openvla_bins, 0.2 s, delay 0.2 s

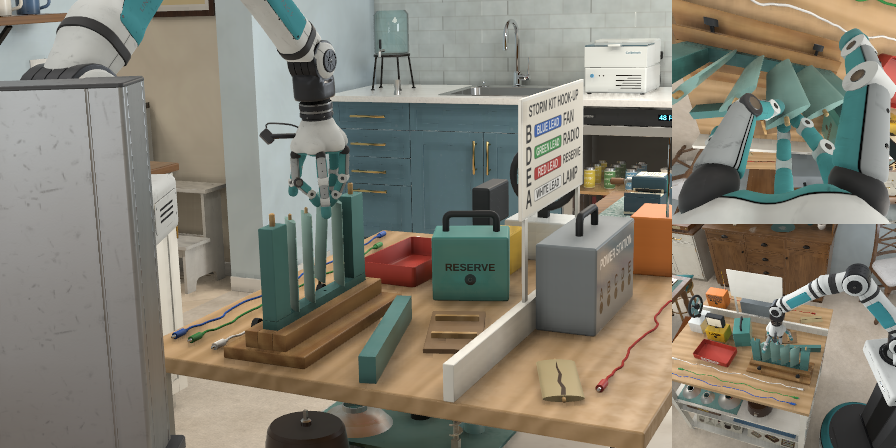R -22 -47 1980, 8 95 29, 93 -18 32, 6, tips 0 -12 145, 89 -29 145, 6 8 147, -6 8 148, -89 -29 145. Base. Camera 620, -4 -98 -21

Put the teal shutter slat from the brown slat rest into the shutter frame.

128 128 128 128 128 128 0 128 128 128 128 128 128 128 127 127 128 128 128 128 128 128 128 128 128
